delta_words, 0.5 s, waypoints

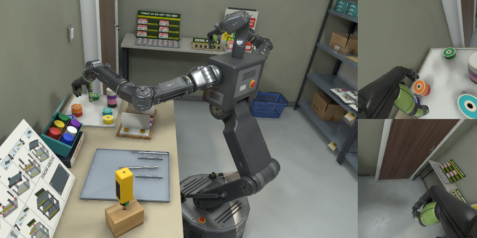R 269 530 1934, 0 100 -1, -70 1 71, 0, tips 14 38 123, 19 49 125, 7 44 69, -10 41 61, -21 40 55. L -428 683 1330, 0 100 1, 84 1 -54, 74, tips 15 -2 124, 24 -91 126, 6 -91 126, -10 -40 66, -22 -39 59. Base. Camera 1652, 5 50 86, 100 -9 0

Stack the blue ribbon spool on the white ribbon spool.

R right 0 tipaway 0t501503499i500503500m500500500r500500500l500500500 L left 63 down 61 near 75 ccw 35 open 1t500500500i500500500m500500500r500500500l500500500 B500500500
